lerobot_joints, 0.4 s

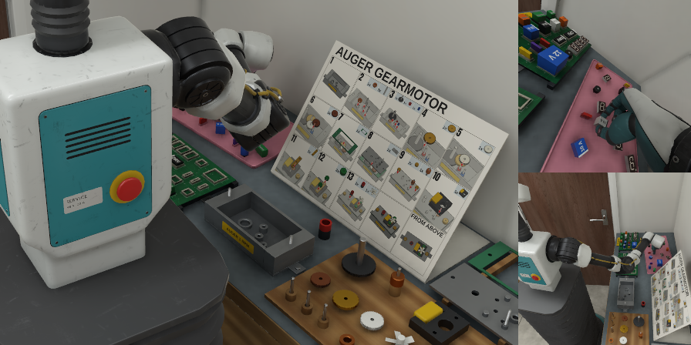R joints 25 40 60 51 -56 -26, 510 -552 27, 0 0 -100, 100 4 0, 5, tips 15 32 124, 16 60 126, 7 44 69, -10 41 61, -21 40 55. Torso joints 447. Base. Camera -884 334 1039, 66 -48 -58, -55 -83 6
{"j1.pos": 24.8, "j2.pos": 40.1, "j3.pos": 59.6, "j4.pos": 50.6, "j5.pos": -56.1, "j6.pos": -25.7, "grip.pos": 5, "thumb_x.pos": 15.1, "thumb_y.pos": 32.3, "thumb_z.pos": 124.5, "index_x.pos": 15.7, "index_y.pos": 60.0, "index_z.pos": 125.7, "middle_x.pos": 6.5, "middle_y.pos": 43.6, "middle_z.pos": 68.8, "ring_x.pos": -9.6, "ring_y.pos": 40.9, "ring_z.pos": 61.0, "little_x.pos": -21.4, "little_y.pos": 40.2, "little_z.pos": 55.3, "t1.pos": 447.3, "forward.pos": 0.0, "left.pos": 0.0, "turn_left.pos": 0.0}

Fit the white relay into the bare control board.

{"j1.pos": 23.8, "j2.pos": 41.3, "j3.pos": 62.8, "j4.pos": 51.2, "j5.pos": -57.8, "j6.pos": -24.1, "grip.pos": 0, "thumb_x.pos": 15.8, "thumb_y.pos": 37.3, "thumb_z.pos": 123.2, "index_x.pos": 16.0, "index_y.pos": 55.9, "index_z.pos": 124.6, "middle_x.pos": 6.5, "middle_y.pos": 43.5, "middle_z.pos": 67.8, "ring_x.pos": -9.6, "ring_y.pos": 41.3, "ring_z.pos": 60.6, "little_x.pos": -21.2, "little_y.pos": 40.6, "little_z.pos": 54.5, "t1.pos": 447.3, "forward.pos": 0.0, "left.pos": 0.0, "turn_left.pos": 0.0}
